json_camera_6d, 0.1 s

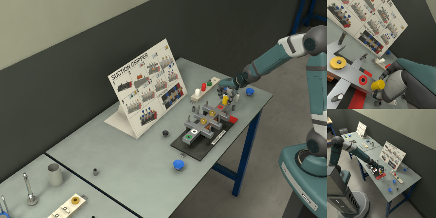R 282 -45 1668, 3 73 68, -62 -52 59, 19, tips 15 23 125, 15 70 125, 6 44 74. Base. Camera 1906, 5 -78 -62
{"arm": {"position": [0.282, -0.045, 1.668], "rotation": [-0.786, 0.439, -0.435, -0.617, -0.522, 0.589], "gripper": 0.019, "thumb": [0.015, 0.023, 0.125], "index": [0.015, 0.070, 0.125], "middle": [0.006, 0.044, 0.074]}, "base": [0.000, 0.000, 0.000]}

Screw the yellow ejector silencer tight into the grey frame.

{"arm": {"position": [0.280, -0.046, 1.669], "rotation": [-0.714, 0.541, -0.444, -0.696, -0.483, 0.531], "gripper": 0.018, "thumb": [0.015, 0.023, 0.125], "index": [0.015, 0.070, 0.125], "middle": [0.006, 0.044, 0.074]}, "base": [0.000, 0.000, 0.000]}
